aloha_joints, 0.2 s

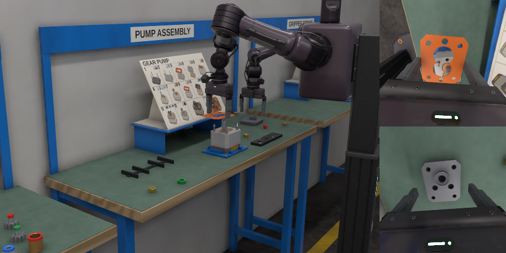R joints 102 62 -126 85 -65 8 27, 487 -422 914, 0 0 -100, -100 7 0, 108. L joints 117 38 -118 116 -72 14 54, 428 155 1030, 1 1 -100, 94 -35 0, 91. Torso joints 789. Base. Camera -281 1793 1444, 44 -86 -26, -89 -46 1
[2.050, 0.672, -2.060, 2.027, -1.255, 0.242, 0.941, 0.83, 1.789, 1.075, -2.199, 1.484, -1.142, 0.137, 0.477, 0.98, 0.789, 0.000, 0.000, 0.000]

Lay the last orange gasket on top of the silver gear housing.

[2.008, 0.535, -1.998, 1.980, -1.241, 0.260, 1.156, 0.72, 1.788, 1.074, -2.201, 1.483, -1.139, 0.138, 0.468, 0.98, 0.790, 0.000, 0.000, 0.000]
